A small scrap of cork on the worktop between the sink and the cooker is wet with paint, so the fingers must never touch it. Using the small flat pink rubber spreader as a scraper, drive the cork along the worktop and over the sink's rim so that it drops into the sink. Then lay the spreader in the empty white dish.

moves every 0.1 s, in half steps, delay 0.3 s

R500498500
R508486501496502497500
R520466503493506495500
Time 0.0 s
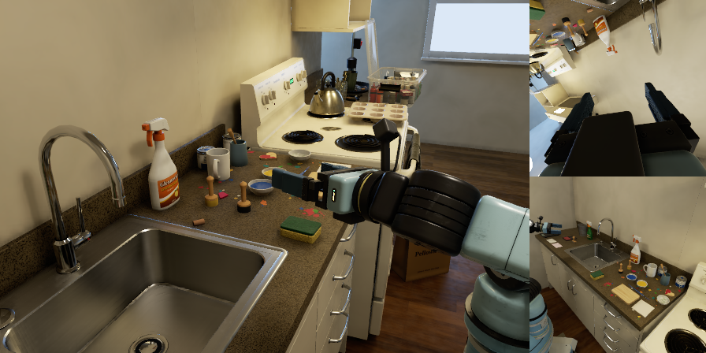C525 R510573399439512579421484441094e645592311

R536442506487512492500
R548424504484516487495e515434531
R560414506478520486500e514428537
R564412504476522486500e510426538
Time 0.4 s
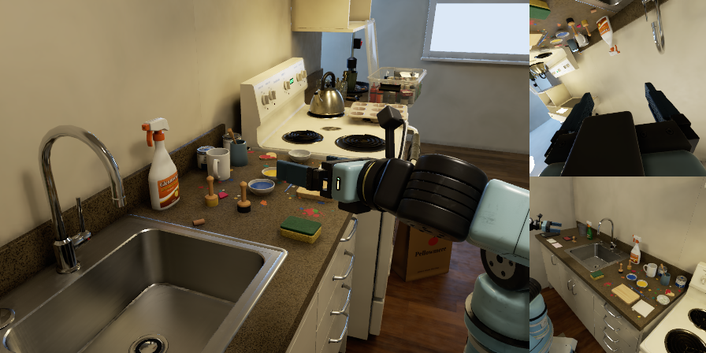C525 R514567400443518580418484445094e648585314

R570416505474522486500e506430539
R574422504472522485496e499442534
R574430504472524487500e479466517
R573438502471524489500e475470514
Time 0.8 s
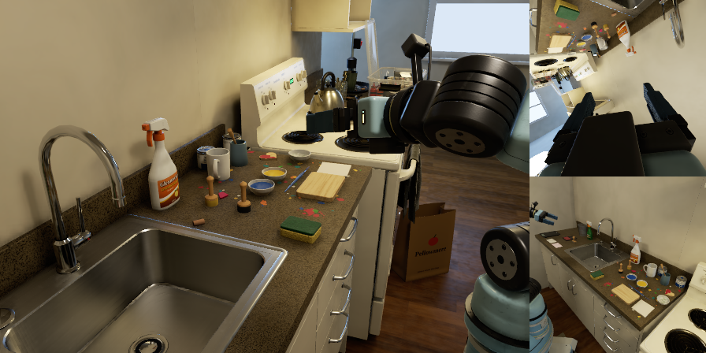C525 R528549400458537583409485461089e650569322

R571446501471524491500e482462523
R572454506469524491496e489456531
R566464505469524493500e489458529
R562472506468522495497e492462527
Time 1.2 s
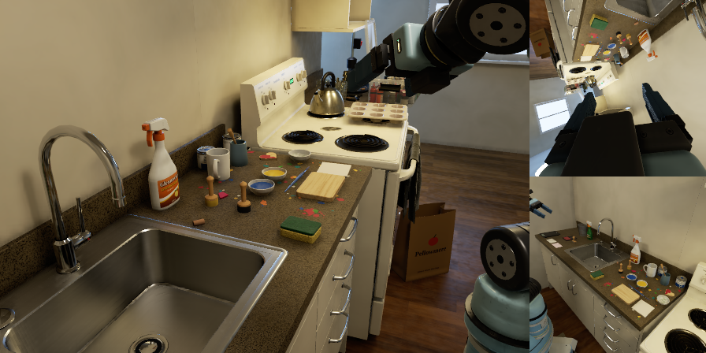C525 R544536401475557578403486480085e647561327

R556482507468522497500e490466527
R551490510468522497497e490470525
R546498516468524499500
R540506519467524501497
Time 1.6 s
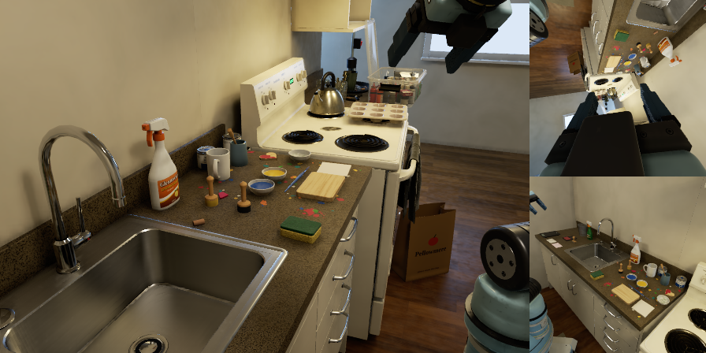C525 R557530402489575566401488498078e646553333

R530514525469522503500
R524520530469520503497
R514528539469522505500e479480517
R505538547468522507500e473480516
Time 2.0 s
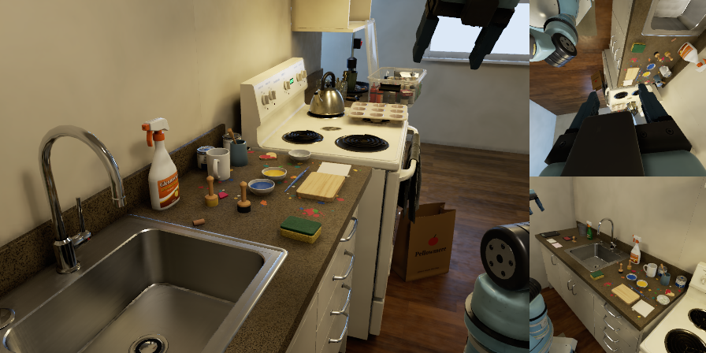C525 R565531406498588548402489517072e644547338

R491548557470520509500e470476522
R481554570472520510495e467472529
R468560574474518510500e460468534
R461560577476516510500e457466538
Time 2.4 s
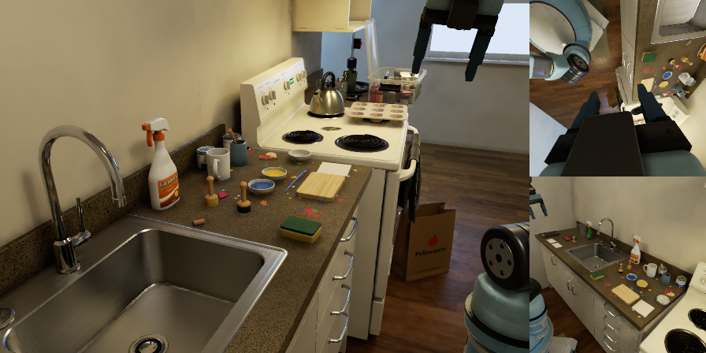C525 R567539416499596526407490535069e639542342

R455558578480514511500e458464544
R453556579484514510496e460462550
R451556579486512510500e461460554
R449554579488510510500e462460561
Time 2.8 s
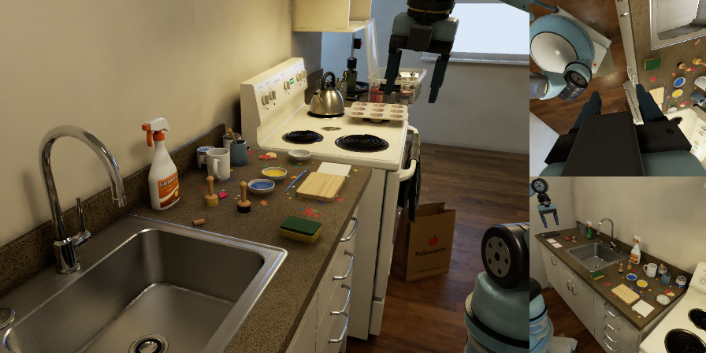C525 R558553432494599509413491548064e630535350

R448552581491508509500e463460569
R445550580491508509497e464458575
R443550580491508509500e466458584
R443550580492506509500e471460593
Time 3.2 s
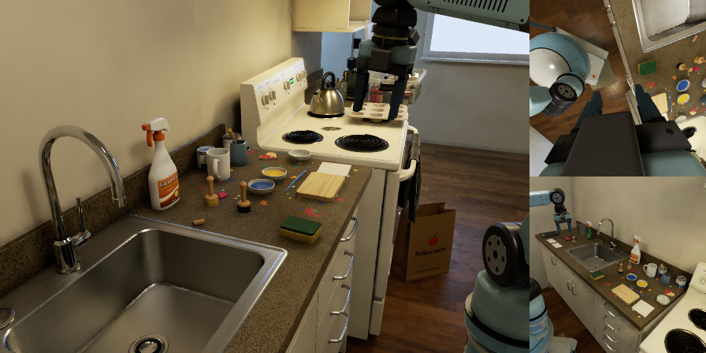C525 R548565449489599500417490556060e622526364

R443548580494506509500e476460599
R443548580495506507497e480462610
R441546580495506507500e486464623
R441544580495504507500e498466639
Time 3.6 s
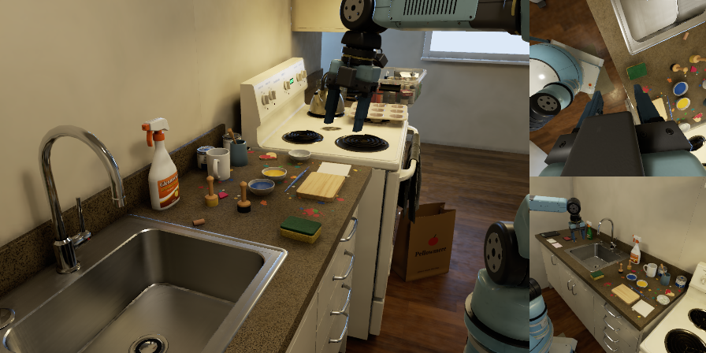C525 R536576466483598494421490561057e615517383

R451534565497504506500e508474627
R469518540499502504500
R481506517
R486506514
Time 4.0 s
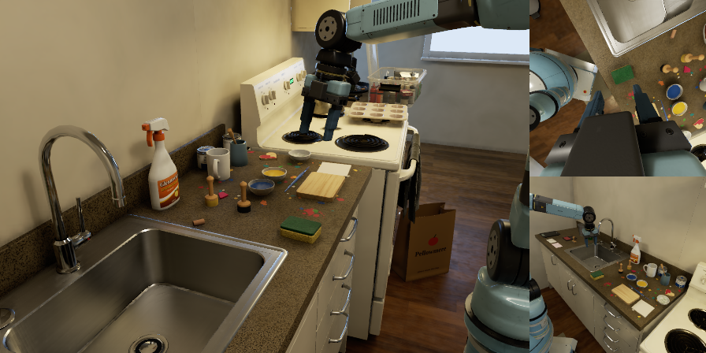C525 R524586483479597490424490564054e615510411

R487506516500500502500
R490502513e502498527
R492500511500502502500e460508471
R488504512e417518434
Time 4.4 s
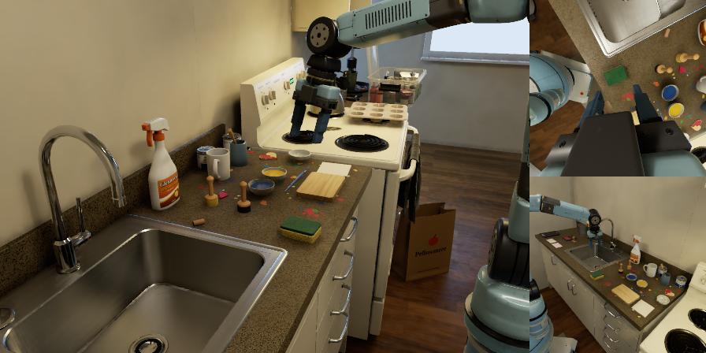C525 R521588486478597490424489564054e618508423

R485510518e421520451
R485512518500500502500e452512486
R487508518498500502497e467508503
R479512527498502502500e443516499
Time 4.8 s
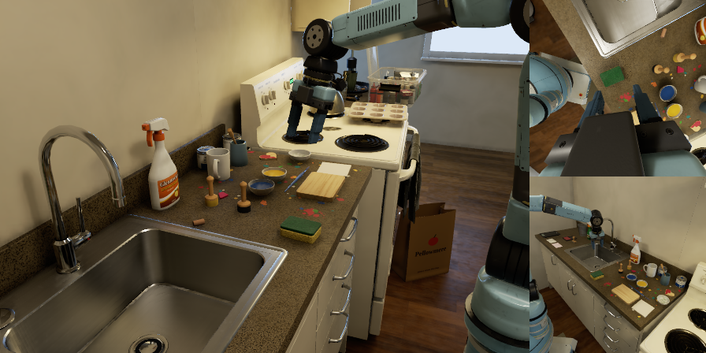C525 R518590489477597490425489565054e605511415

R470520538498502502500e412528492
R465524543497502504500e398536492
R459526552497502504500e383548497
R449534565497504504500e374558516
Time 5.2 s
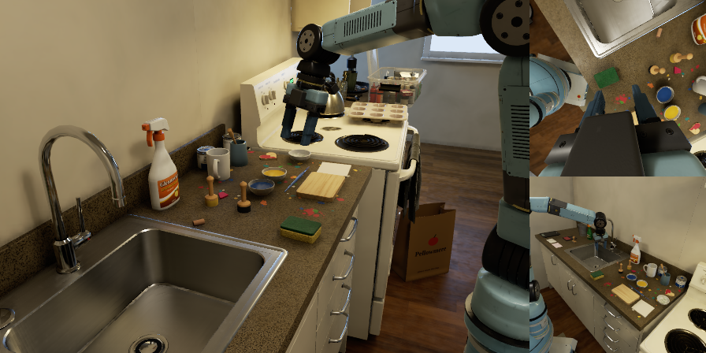C525 R514593495475596489425489566051e593515414

R440540573497502504500e384558540
R439540579497502504500
R437540579497502504497
R434540581499502504500
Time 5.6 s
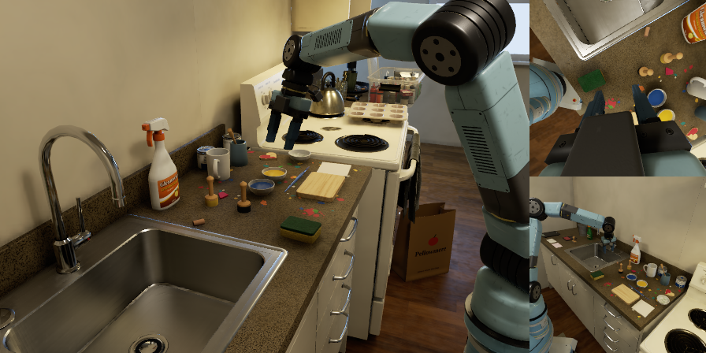C525 R503600508473595487427489567051e568526418

R435538579499502506500
R435536579499502504497
R435536579499502504500
R433538578
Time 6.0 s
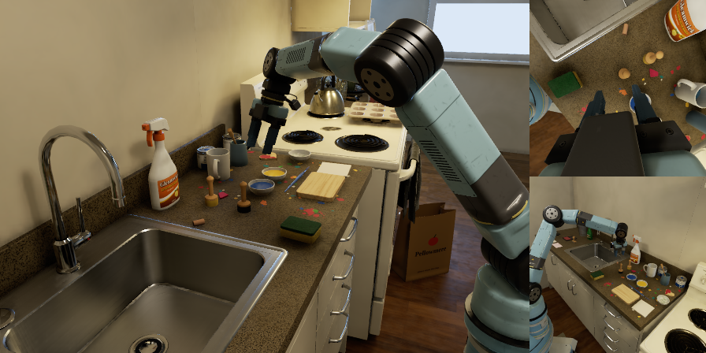C525 R489609526471595486428488568048e551538434

R440540571497500504500
R449546555493500503500
R459552538489500502500
R466560521488498502500
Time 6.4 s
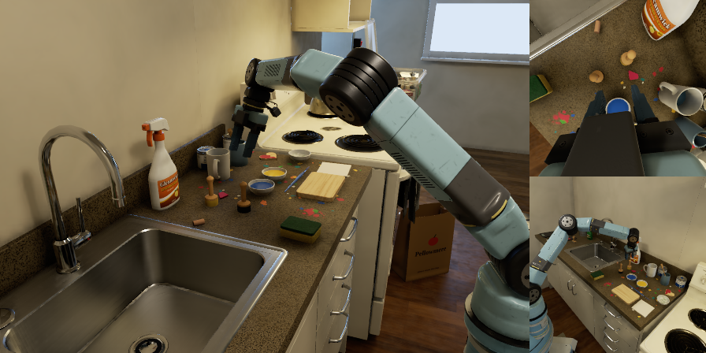C525 R476619542469594484428488569048e540552451

R476564512486498502500
R478564509484498501500
R485554508486498500500
R489536504490498500500
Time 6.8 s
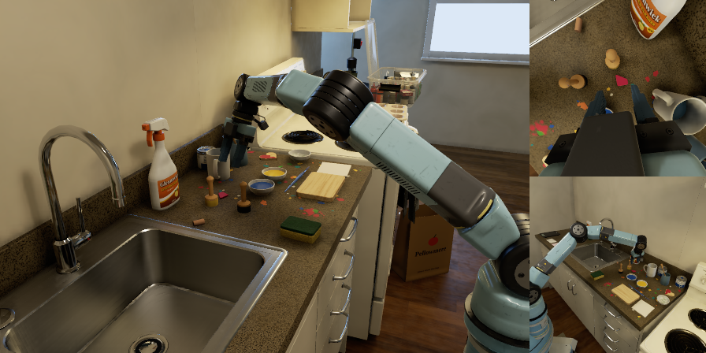C525 R468632548469592475428494569048e535564464

R494516499494498501500
R496508501
hold
hold
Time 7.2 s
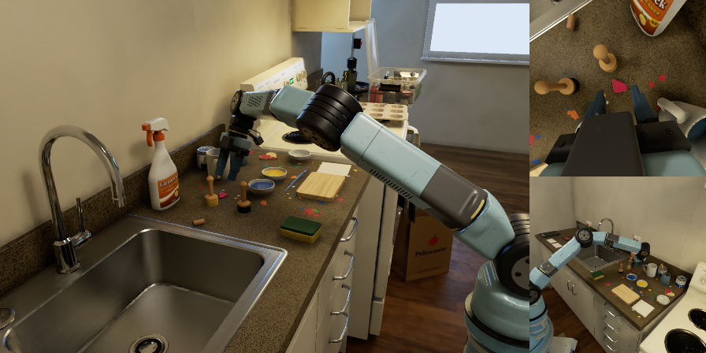C525 R466641550469589467427500568048e533571471

hold
hold
hold
R502494498
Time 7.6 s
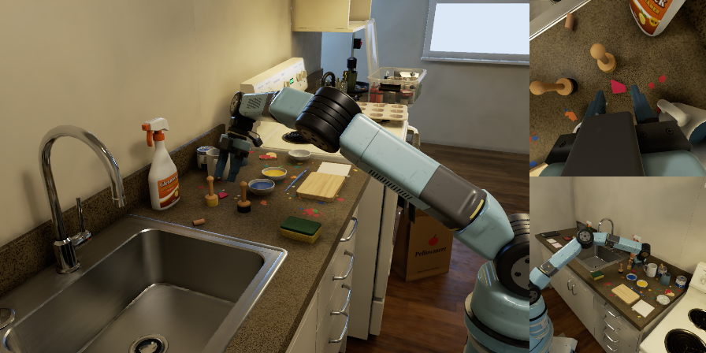C525 R465641550469589467427500568048e532571471

hold
hold
hold
R495516493
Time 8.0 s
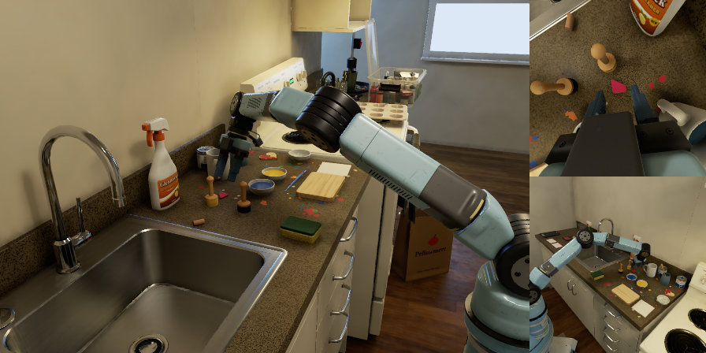C525 R465641550469589467427500568048e533571471

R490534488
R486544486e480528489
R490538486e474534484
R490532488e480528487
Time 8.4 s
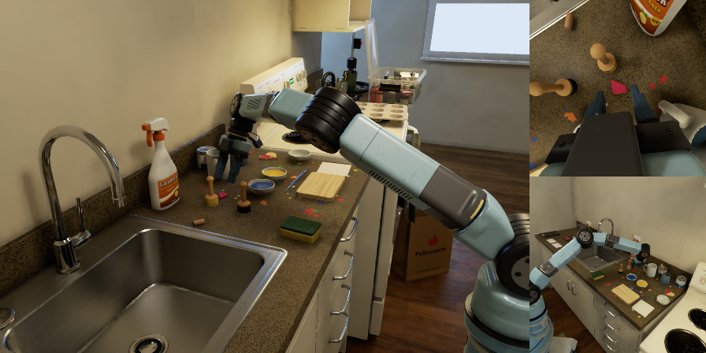C525 R464645549469589467427500568048e531573470

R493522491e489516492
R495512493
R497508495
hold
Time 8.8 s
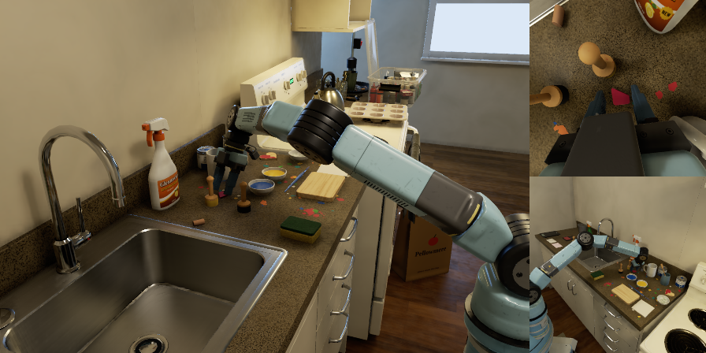C525 R462652547469589467427500568048e527578468

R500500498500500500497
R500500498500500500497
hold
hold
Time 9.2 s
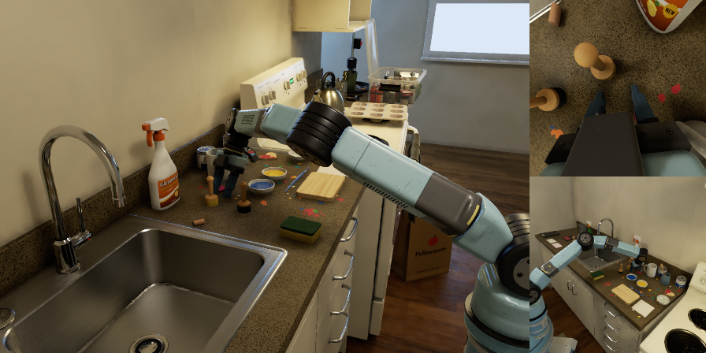C525 R462653546469589467427500568046e527578467

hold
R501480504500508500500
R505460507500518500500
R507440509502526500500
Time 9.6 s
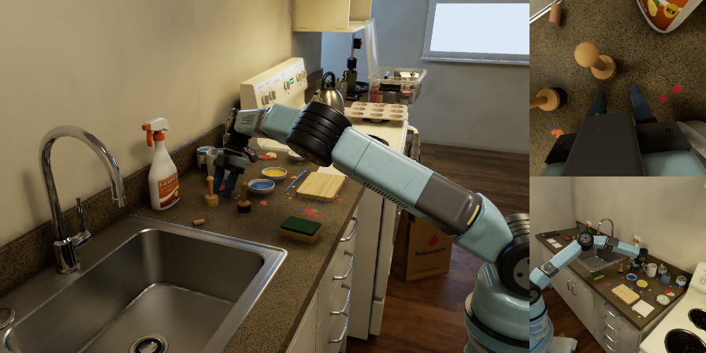C525 R462653546469589467427500568045e527578467

R504434511502532500500
R502438511502536500500
R498450510500538498500
R497462508500538498500
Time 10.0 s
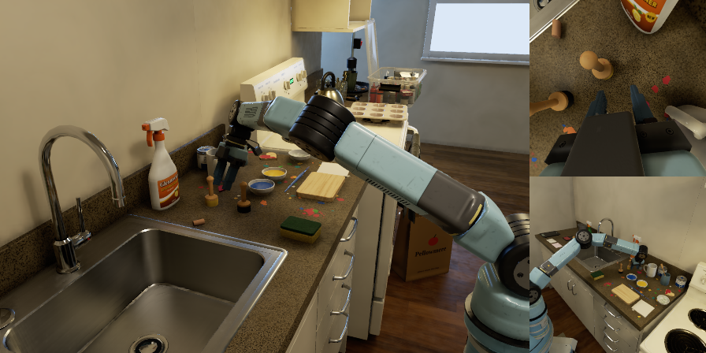C525 R463643548464589473440500580045e529572464

R499470508500538498500
R499476508500538498500
R497480508502538498500
R497486508502538498500
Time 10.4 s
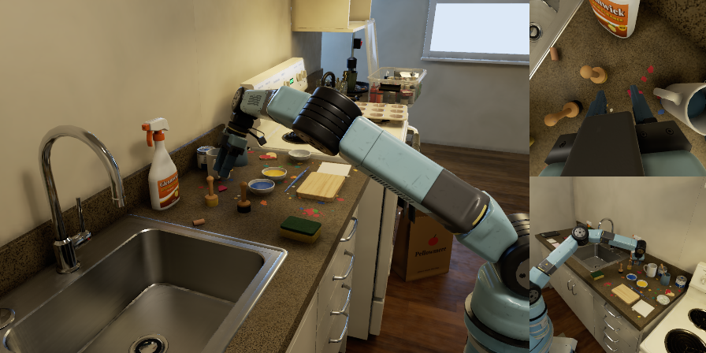C525 R462635550459590484464500593045e530568458

R499488506500538498500
R501494508500538498500
R501494508500538498500
R499498508500538500500
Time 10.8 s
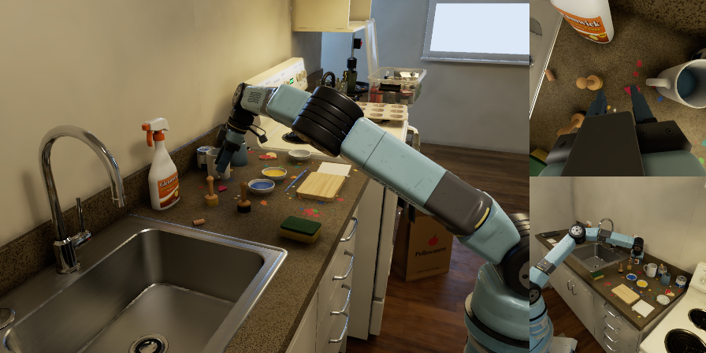C525 R462632552458591496492500600045e529567452

R499500508500538500500
R499504506500538498500
R501504508500538498500
R501506506500538498500
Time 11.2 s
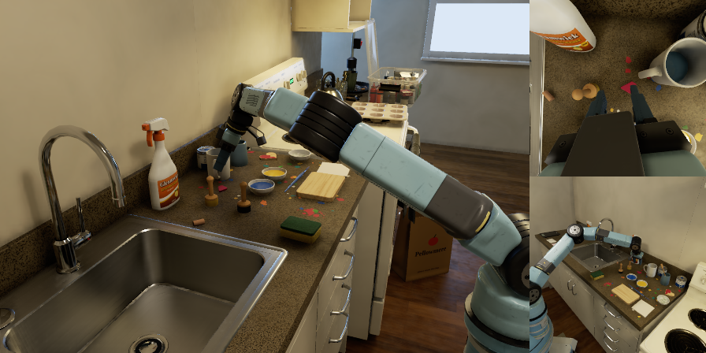C525 R461632554459591508520500598045e527569446

R503506509500538498500
R499510506498538498500
R501508506498538498500
R501510506500538498500
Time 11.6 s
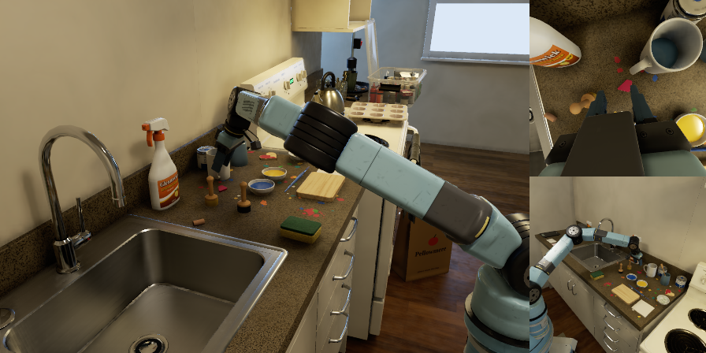C525 R462634556464592519547500588045e523573441

R501510506500538500500
R501512506498538500500
R503512507498538500500
R501512504500536498500
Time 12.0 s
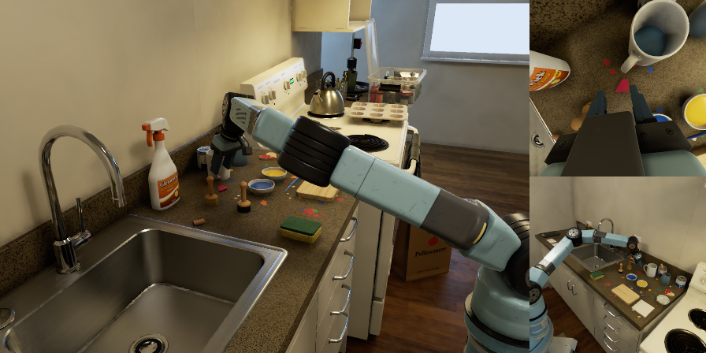C525 R462637557472592527570500572045e520579438

R503510505500532498500
R502506502500522500500
R502502502500514500500
R500500500500508500500
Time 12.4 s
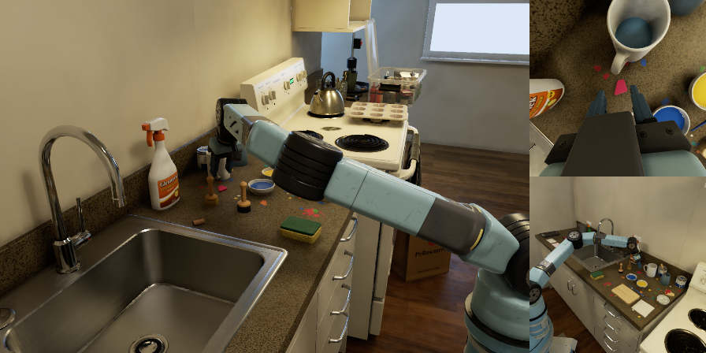C525 R462640559481592533586500551045e517586437

R500500500498504500500
hold
hold
hold
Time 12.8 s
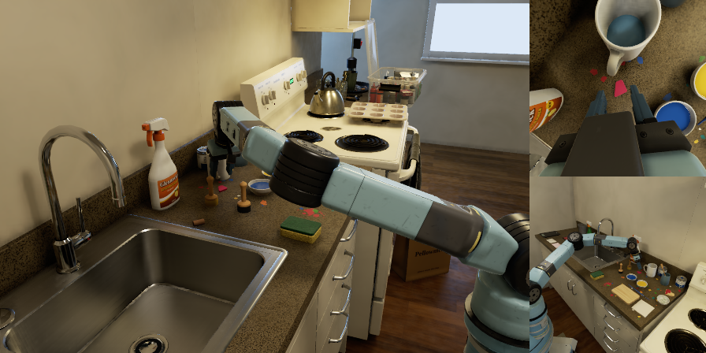C525 R462641559483593534590500544045e516588437

R499516506
R498536512502502500500
R495546517
R495540515500500500500
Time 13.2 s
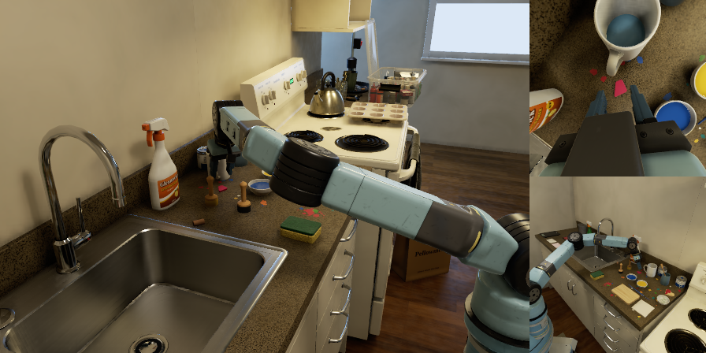C525 R462642560483593533590500544045e516589438

R496532514
R497522506
R497512504
R499508504
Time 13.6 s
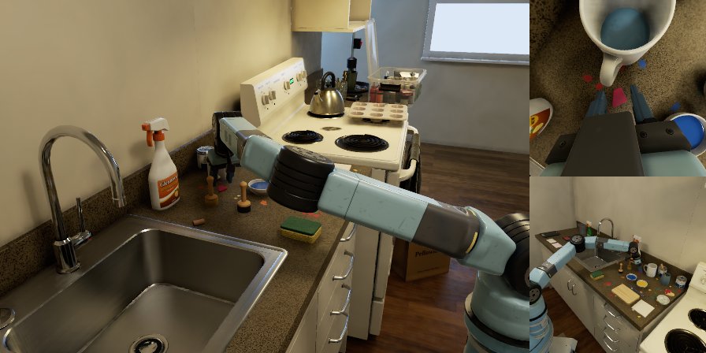C525 R461651563484593534590500544045e514594441

hold
hold
R500500500500500500460
R500500500500500500460
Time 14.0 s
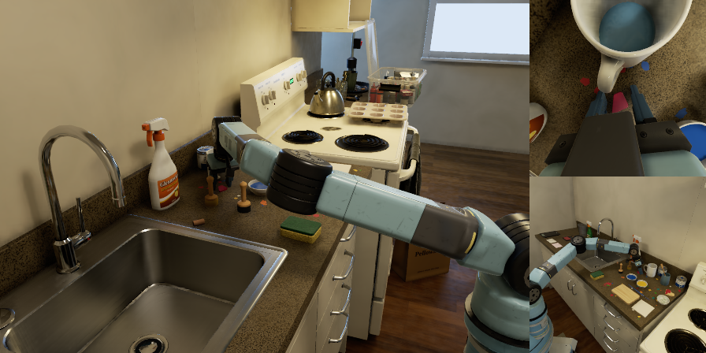C525 R460654564483593534590500544045e514595442

R500500500500500500460
R500500498500500500464
hold
hold
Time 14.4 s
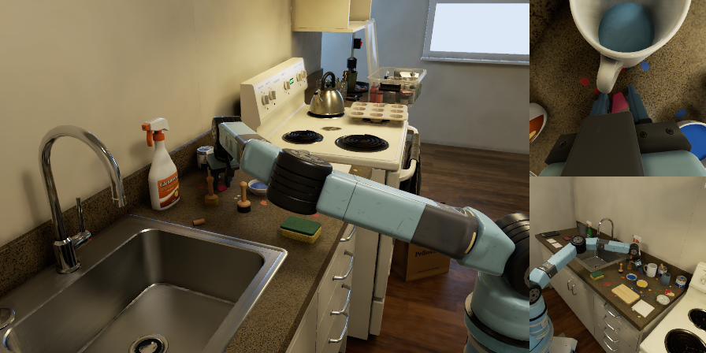C525 R460654564484593534590500544027e514595442

R500496498
R504478490e500496490
R507454483
R508430473500502500500
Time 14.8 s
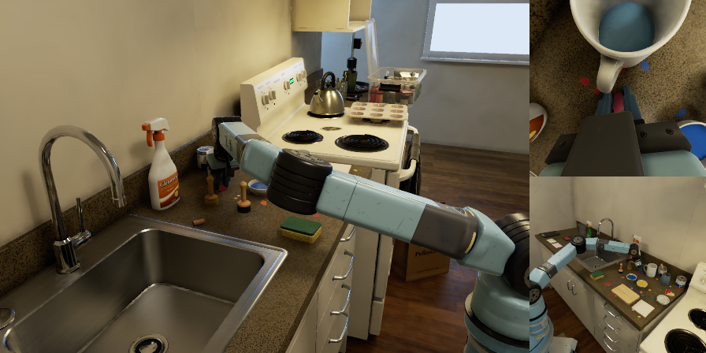C525 R461654564484593534590500544022e514595442

R505416466500504500500
R497408455500508500500
R492406450500512500500
R484418437500514500500
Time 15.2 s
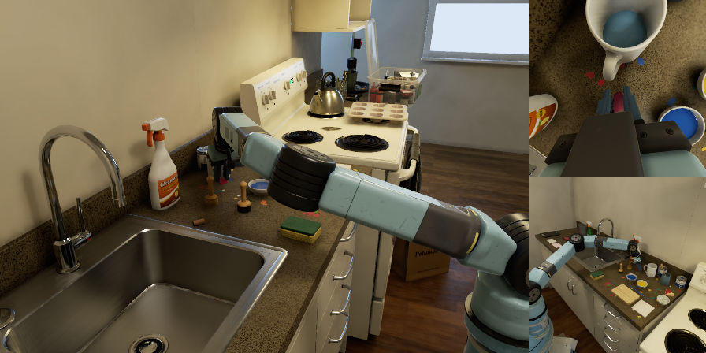C525 R462641559484593534590500543022e516589437

R479436428500514500500
R474464411500514500500
R471486402500516500500e496516422
R470500398500516500500
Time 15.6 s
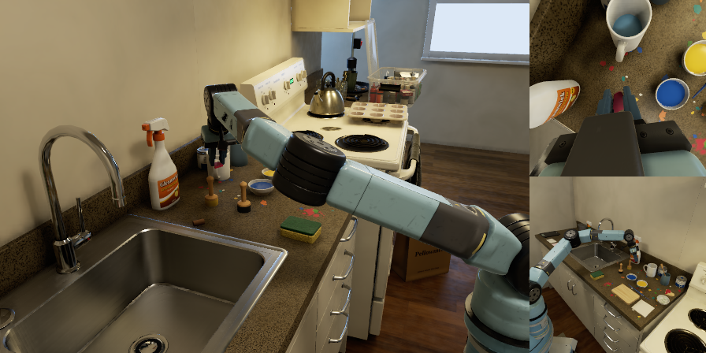C525 R459625546487593535594500534022e518583428

R471512404500514500500
R480536426500512500500
R486566451500510500500
R491578466498508500500e495530469
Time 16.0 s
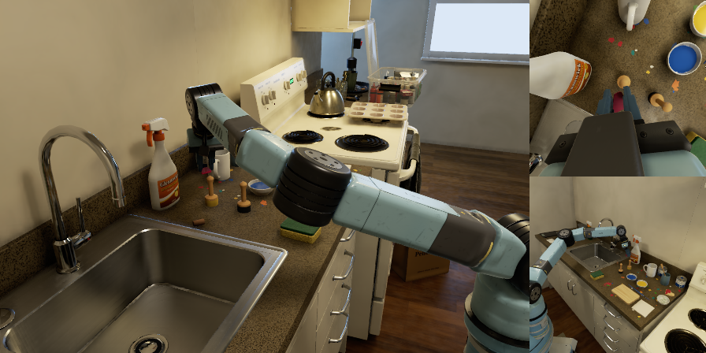C525 R453624525491592537597501523022e518586412

R493578468500508500500e500516474
R492566474500506500500e500514478
R495554479500504500500e501508484
R498538488e501498492
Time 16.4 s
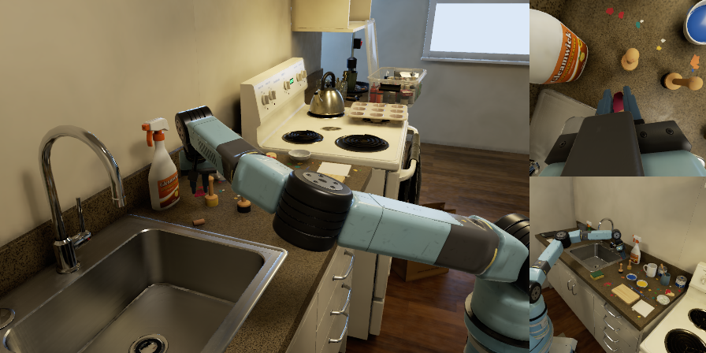C525 R450640517493593537599500516022e517592404

R499528494500502500500e502494498
R500520498
R500516498
R500510500
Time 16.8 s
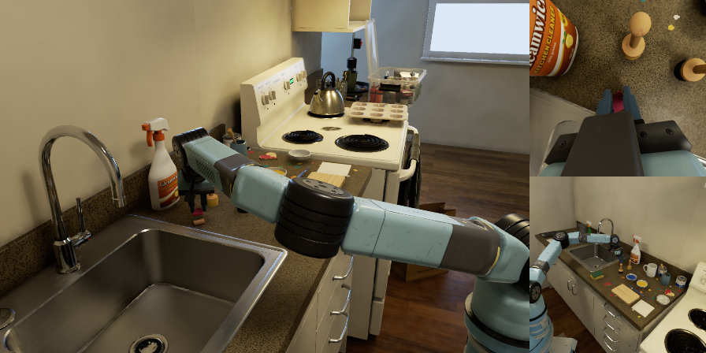C525 R449650514494593537599500514022e517593401

R500506500
hold
hold
hold
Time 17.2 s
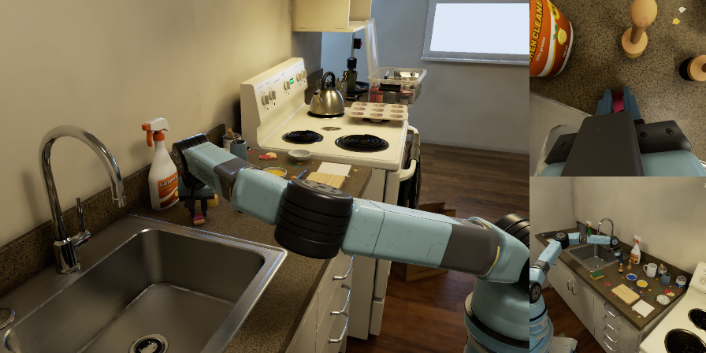C525 R449653514495593537599500514022e517594401

R503496494500506500500
R508496489500510500500
R509496483500510500500
R511496482500508500500
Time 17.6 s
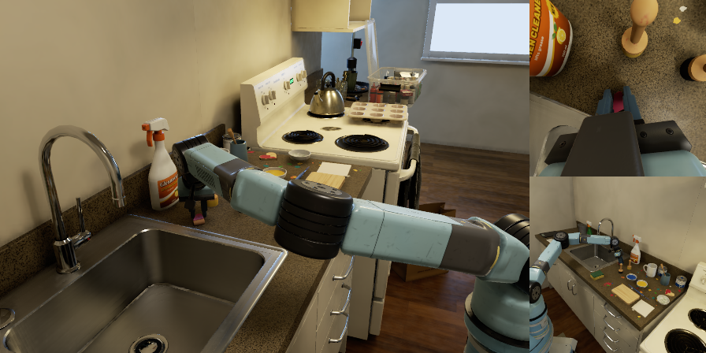C525 R450653513495593537599500512022e517594401

R511498484500512500500e506490485
R512498490500520500500e507484495
R515496496500530500500e500498502
R517498497500536500500e495512503
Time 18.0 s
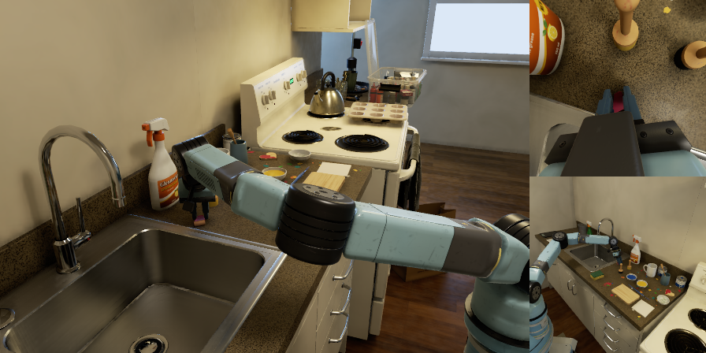C525 R452653510498593538600500505022e518594398

R517498497500538500500e499500508
R515496496500538500500e498494512
R515496494500538500500
R515498494500538500500
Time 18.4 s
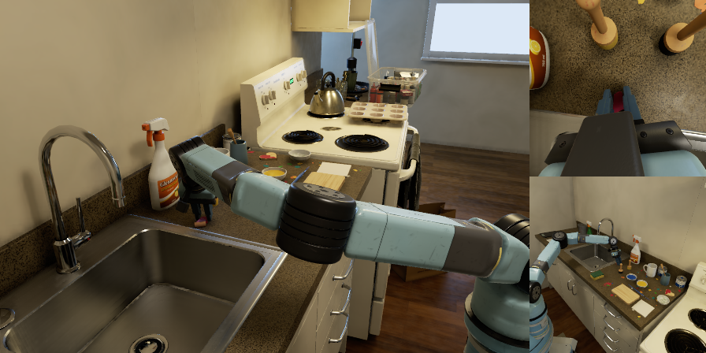C525 R455653509507593537598501480022e517594399

R515498494500538500500e498498514
R513500492500536500500e499490518
R508498487500534500500e498500514
R503498482500530500500
